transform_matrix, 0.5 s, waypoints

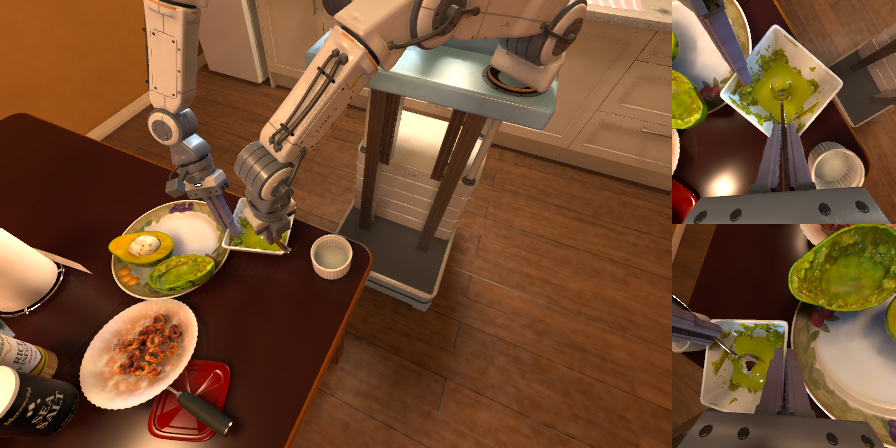R 747 -266 48, 22 40 -89, 29 -90 -33, 4. L 735 -156 78, -10 -20 -97, -89 45 0, 8. Camera 1001 117 626, -52 -25 -81, -43 90 -1
right matrix: 0.930 0.291 0.225 0.747 0.185 -0.898 0.399 -0.266 0.318 -0.329 -0.889 0.048; gripper: 0.004
left matrix: -0.438 -0.893 -0.103 0.735 -0.870 0.450 -0.203 -0.156 0.227 0.001 -0.974 0.078; gripper: 0.008

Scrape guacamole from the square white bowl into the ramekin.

right matrix: 0.929 0.293 0.227 0.747 0.188 -0.900 0.394 -0.266 0.319 -0.323 -0.891 0.048; gripper: 0.000
left matrix: -0.410 -0.893 -0.185 0.727 -0.813 0.449 -0.370 -0.175 0.414 -0.001 -0.910 0.069; gripper: 0.000
